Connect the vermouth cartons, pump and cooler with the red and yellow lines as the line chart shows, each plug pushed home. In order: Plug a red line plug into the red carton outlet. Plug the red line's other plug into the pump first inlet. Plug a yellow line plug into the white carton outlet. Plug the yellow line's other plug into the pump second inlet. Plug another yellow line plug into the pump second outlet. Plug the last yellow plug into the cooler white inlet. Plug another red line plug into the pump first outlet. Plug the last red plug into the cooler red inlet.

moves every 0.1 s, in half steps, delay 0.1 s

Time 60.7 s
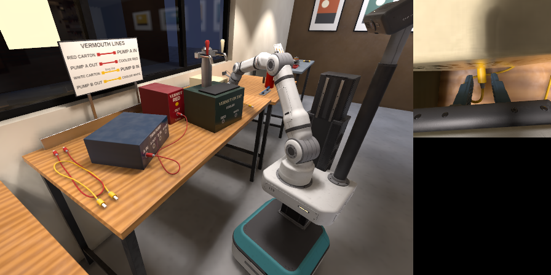C529 R535608587468593519555502583031e586536491

R527478497481538500500
R533482497478546499500
R535484498477552500500
R534486499477554500500
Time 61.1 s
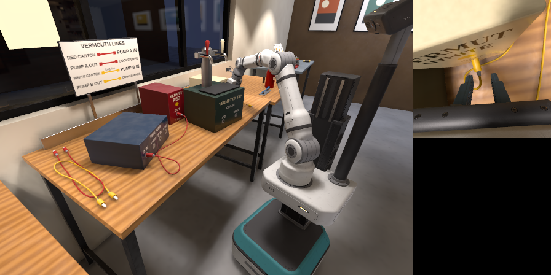C529 R542603587473595515578512562031e587535491

R532488499476554498500
R531488498478554497500
R529488498480556497500
R529488498482556496500
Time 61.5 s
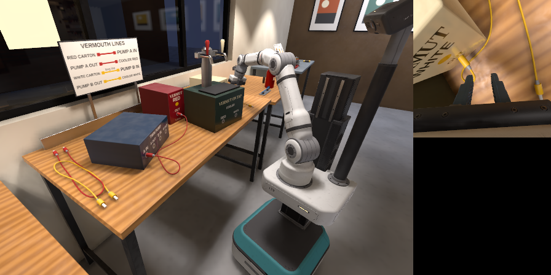C529 R547601586479597510594517530031e588536493

R528492501481556494500
R530494500481556494500
R527492499483556493500
R527490499485556493500
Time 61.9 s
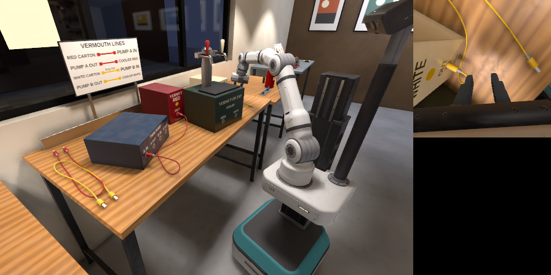C529 R553600586486599505598515489031e589538495

R525492500484556491500
R525494500486556490500
R525494500486556490500
R527492499488556489500
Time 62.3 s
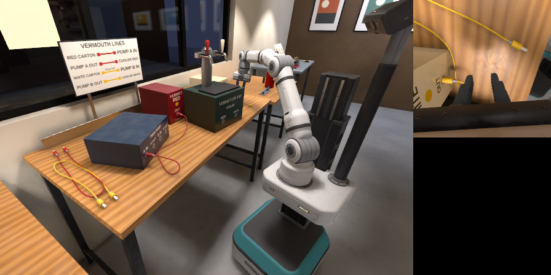C529 R558598586493600499587506451031e589541498

R528494501490556489500
R526494501490556489500
R526494501491558486500
R527496503491558486500
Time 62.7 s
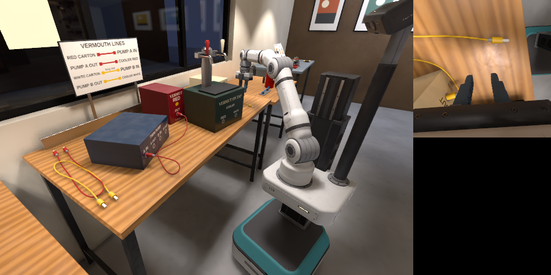C529 R565596587500600493556494417031e589543502

R527498503493556486500
R529498505494556483500
R525506506494556483500
R522510509496556482500
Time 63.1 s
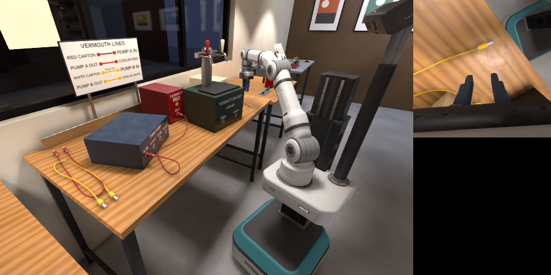C529 R570596587506599488523486404031e589547506

R520516508498556482500
R515520507497556480500
R511526507497556480500
R507528508499554479500
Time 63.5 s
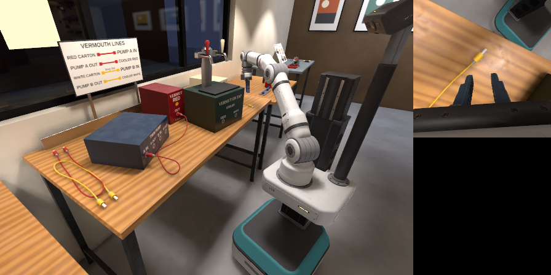C529 R573599589513597482482484403031e588553511

R506530504501554478500
R505530502503554478500
R507534502503554478500
R505536502503552478500
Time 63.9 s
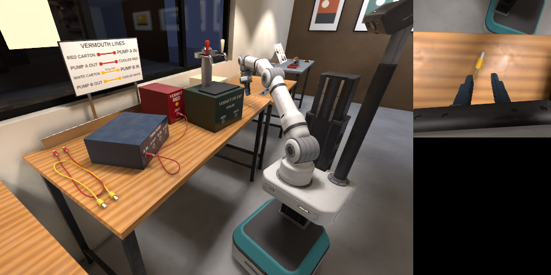C529 R575607590520595476441492420031e586559515

R504536501503546480500
R506534498504538482500
R509534495502526489500
R508534493500512494500
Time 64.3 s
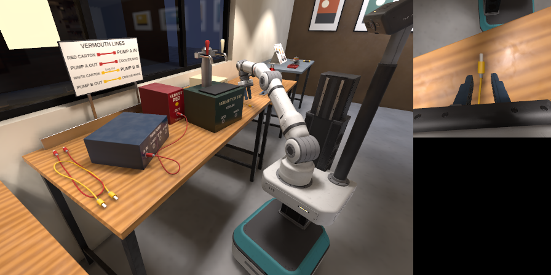C529 R576613590525593472422502438031e585562517

R506524494499504498500
R502510495
hold
hold
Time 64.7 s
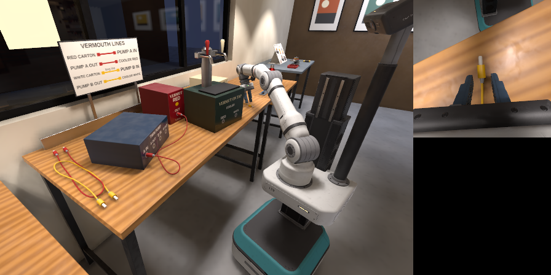C529 R577617589525592471420503440031e586561516

hold
R502502499502500499500
R503506497
R503508497
R503510497
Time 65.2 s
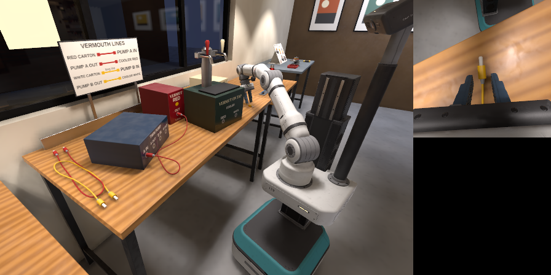C529 R577618589525593472420504440031e586559515

R503512497500502500500
R505510496
R503510497
R503510497
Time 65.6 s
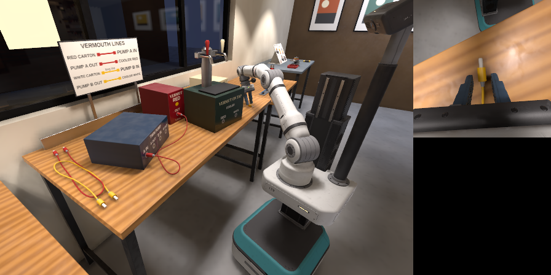C529 R578620588525593472419504441031e586559515

R501510496
R503508497
R501508497
R502506499
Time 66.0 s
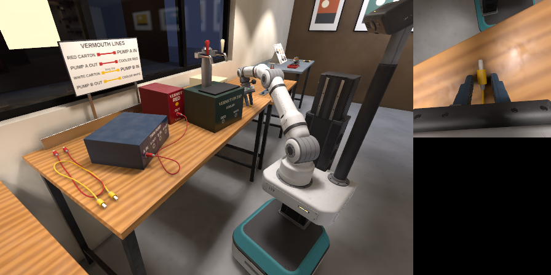C529 R579622587525593472419504441031e587558514

R501506497
R501504497
R501506497
R501506497
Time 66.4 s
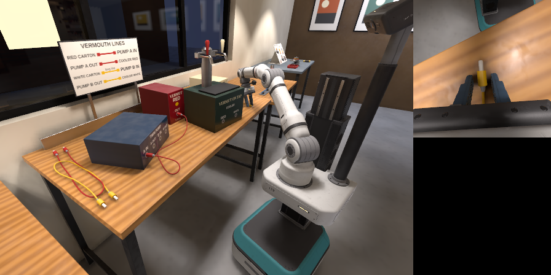C529 R579623587525593472419504441031e587558514

R500500500
hold
hold
hold
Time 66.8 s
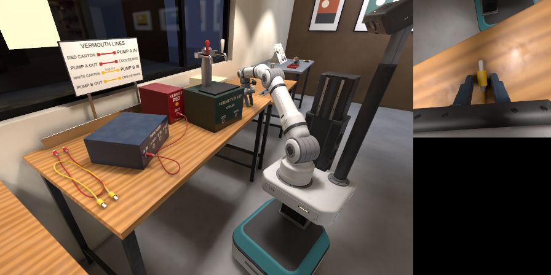C529 R579623587525593472419504441031e587558514

hold
hold
R500500500500500500470
hold
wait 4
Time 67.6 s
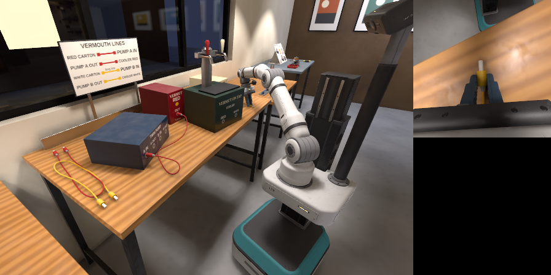C529 R579623587525593472419504441015e587558514

R499498498
R500490500
R498478501
R497460503
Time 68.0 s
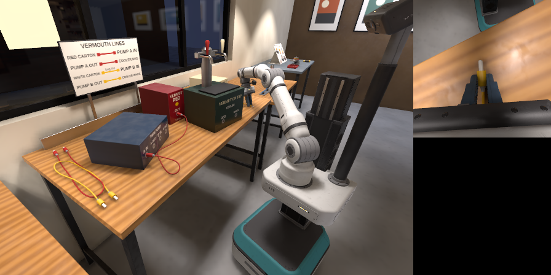C529 R579621587525593472419504441014e587558514

R497452503
R498464501
hold
hold
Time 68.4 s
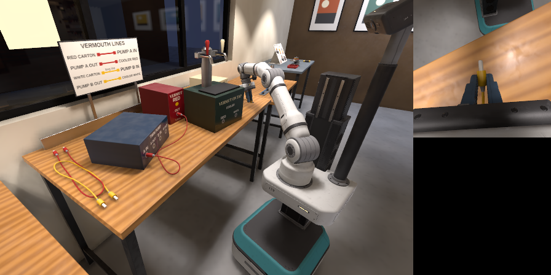C529 R578615587525593472419504441014e587557514

hold
R507482489500498500500
R514466474500494500500
R526450448499486503500
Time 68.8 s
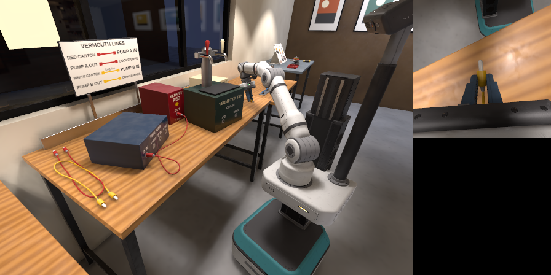C529 R580611585525593472420504440014e587554512

R535448430497478503500
R540442416497468503500
R540442409495462504500
R539442406495458504500
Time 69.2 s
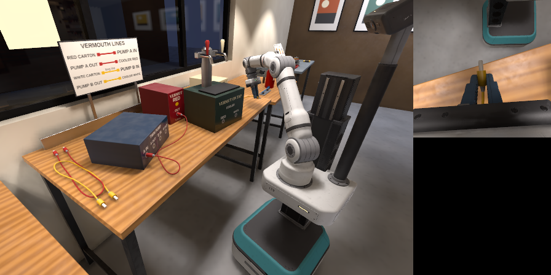C529 R588599567529593476437500422014e593537494

R536444404495456504500
R524446400497452503500
R511448399496448501500
R490454400498444501500
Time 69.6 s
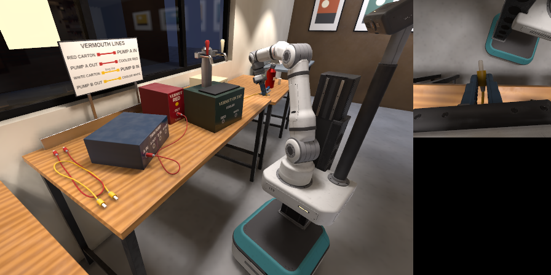C529 R593590549533593484463497407014e597523470

R472458404500444500500
R452464411503442501500
R439466422503442501500
R429470430503440501500
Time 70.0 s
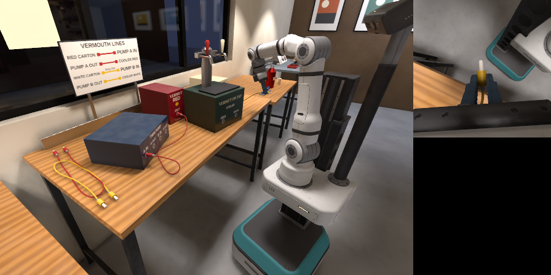C529 R583582529537593502509499400014e601518447

R426470435505440502500
R425470437503442503500
R424470440503442503500
R421472443501440504500
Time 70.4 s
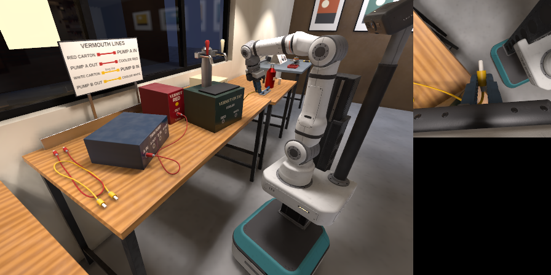C529 R570576518532593517544501410014e607517435

R421472443501440504500
R421472443499440504500
R421474443499440504500
R418474442499440504500
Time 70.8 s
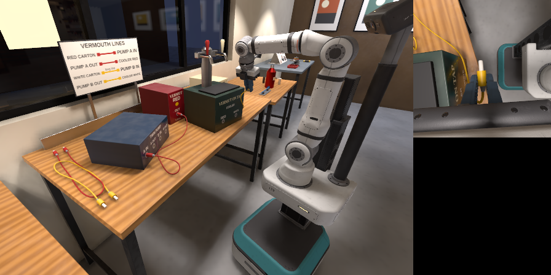C529 R552570505518593531581503441014e614517430

R418476442501442502500
R416478443501442502500
R415480441498440501500
R415482439498440501500
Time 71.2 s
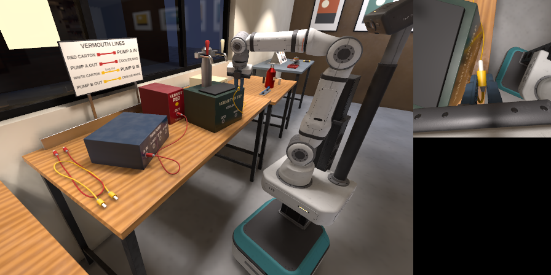C529 R538566494506593536596504474014e616517431

R414486437498440501500
R413490433499440503500
R411496434499440503500
R410506432501440502500
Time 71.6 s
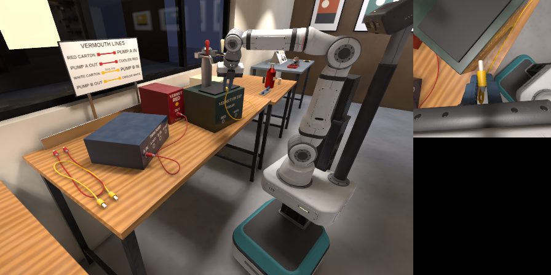C529 R519565479489593534598504521014e614517433

R410516430500440500500
R410528430500440500500
R410542432498440501500
R415556434498442501500
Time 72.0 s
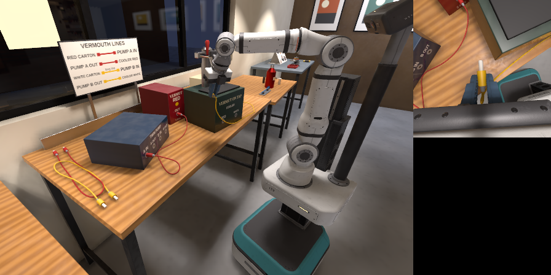C529 R503570467478593529583503555014e608517436

R419568438498442501500
R421578445500444500500
R424584453501448502500
R426588458501452502500
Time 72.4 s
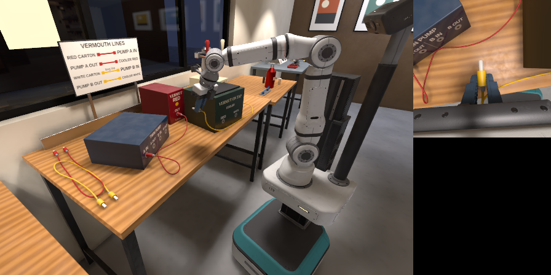C529 R486587454468593517552502585014e597517437

R426590465500454500500
R427592473502458499500
R429590478502464499500
R433580485500470500500
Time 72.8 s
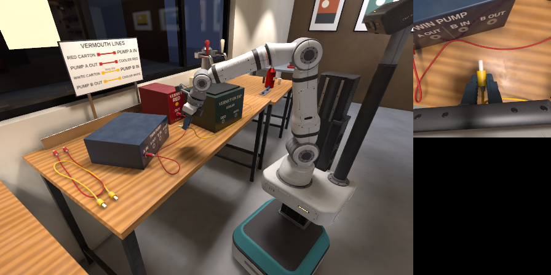C529 R474603449466593510529500596014e582520437

R438564492500476500500
R448542502501486502500
R457522505
R474508505
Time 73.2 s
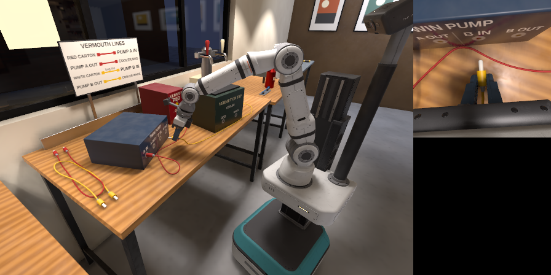C529 R462612448465593506517500598014e570524438

R490502501500500500500
hold
R500500500
hold
hold
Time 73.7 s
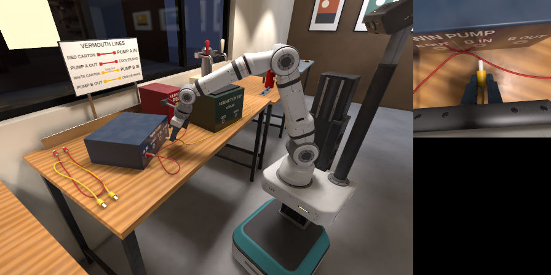C529 R461613448465593506517500598014e568524438

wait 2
R494500502
R488500502
R486500503
R486500503
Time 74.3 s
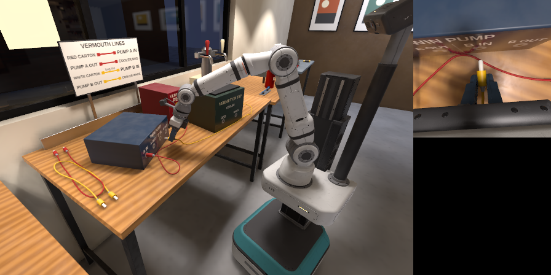C529 R459613449465593506517500598014e567525439

R486500503
R484500503
R486500503
R486500503
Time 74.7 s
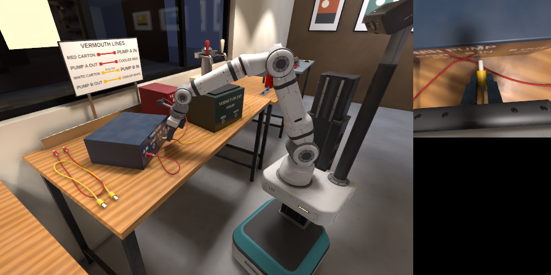C529 R456613449465593506517500598014e564526439

R488500502
R486500503
R480498503
R474500505
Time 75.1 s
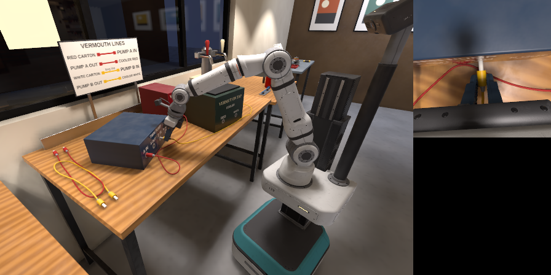C529 R454613450465594506517500598014e561528439

R470498506501502502500
R470498506
R474500505
hold
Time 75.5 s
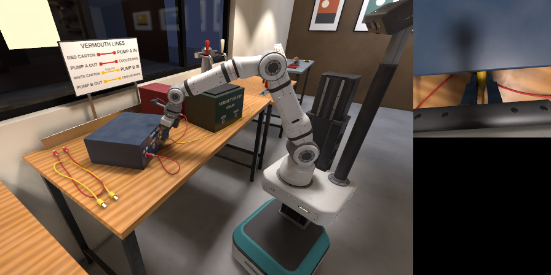C529 R450613450466594506518500598014e558530440

hold
R494498502
R502498499
hold
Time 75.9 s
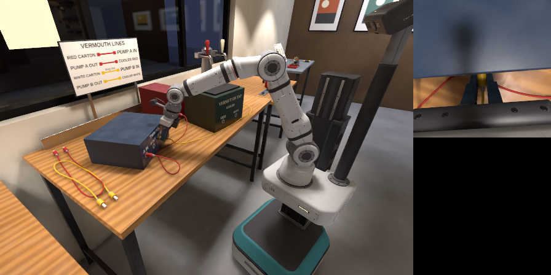C529 R450613450465594507518500598014e559529440

R504498499
hold
hold
R500498500
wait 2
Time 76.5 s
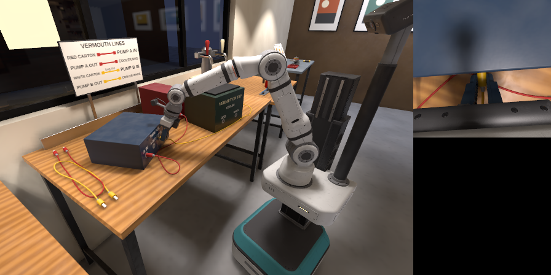C529 R450613450465593507518500598014e559529439

hold
R500500500500500500516
hold
hold
hold
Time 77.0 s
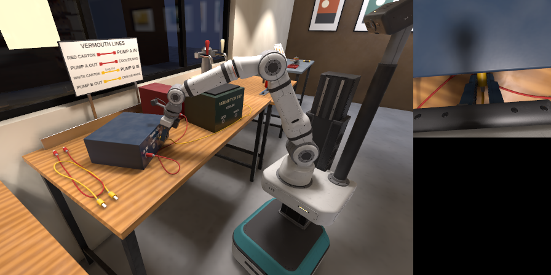C529 R450613450465593507518500598026e559529440

hold
hold
R504492499
R514472497500498500500
R520460495500492500500
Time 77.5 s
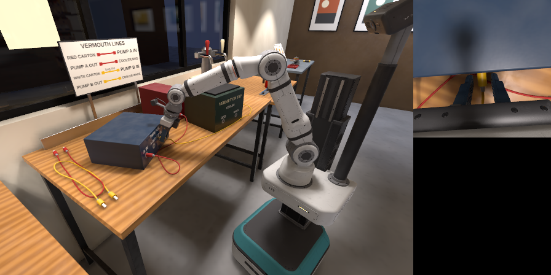C529 R451612450465593507518500598030e560528439

R521462493501480502500
R520474491500468500500
R523480488500454500500
R527482486500446500500
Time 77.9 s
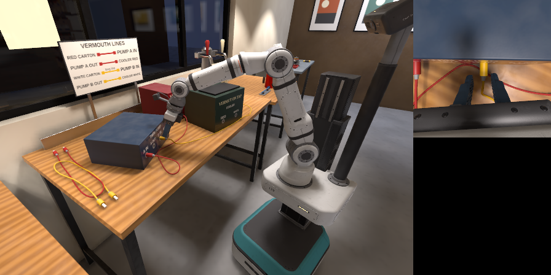C529 R455605448464593501502500600030e566525440

R528486484501442502500
R528488484503442501500
R526490484502440499500
R524490485500440500500
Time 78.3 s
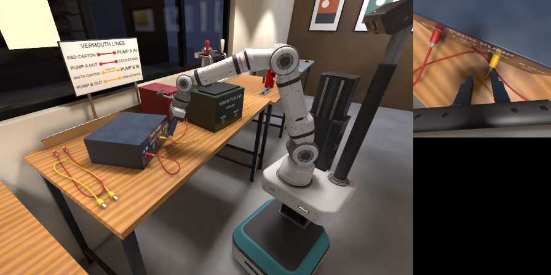C529 R462602445467593486457499590030e570524441

R524490485501440502500
R527492486501440502500
R528494488503440501500
R526496489503442501500
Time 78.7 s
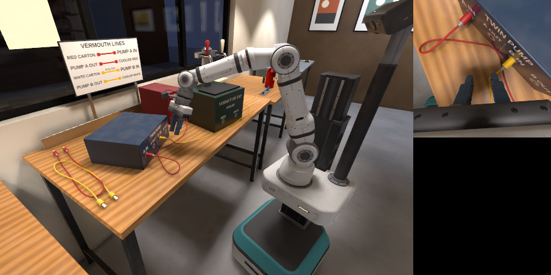C529 R467601442475593474424498565030e570524442

R527496486501442502500
R528496488501440502500
R526498491501440502500
R526498491501442502500
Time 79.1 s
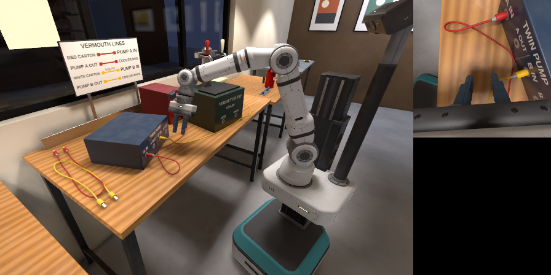C529 R472600440485593467406496533030e569524443

R528500490500442500500
R530500489500440500500
R528500490500440500500
R529500492500442500500
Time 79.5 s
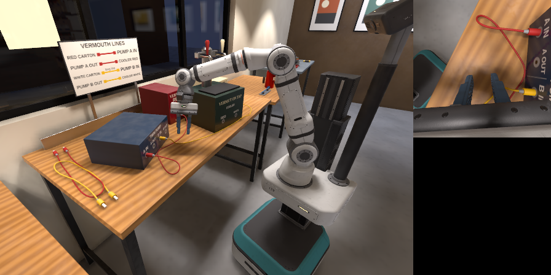C529 R477600438499593463400496492030e567525443

R531500491500442500500
R533502491499440498500
R533502492499440498500
R535502492499442498500
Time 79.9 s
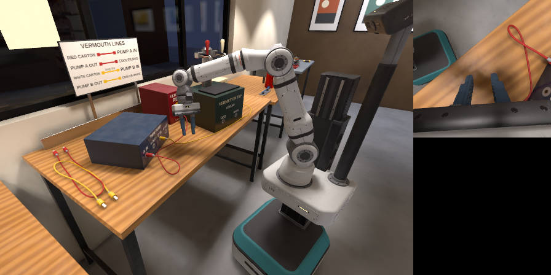C529 R484600436515593466412496452030e565526442

R537500491500442500500
R537500491500446500500
R535502492500454500500
R528500494499466498500
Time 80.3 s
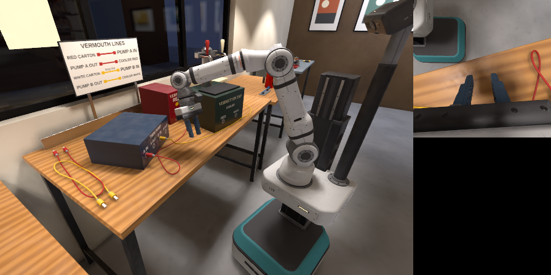C529 R491600435527593474437496422030e566526440

R516500497499480498500
hold
hold
hold
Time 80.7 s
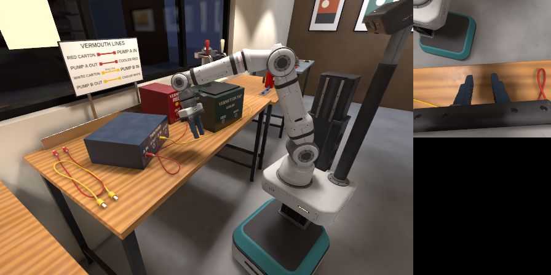C529 R494600434531592477448496415030e566525439

B501500500
B505500500
B510500500
B517500500
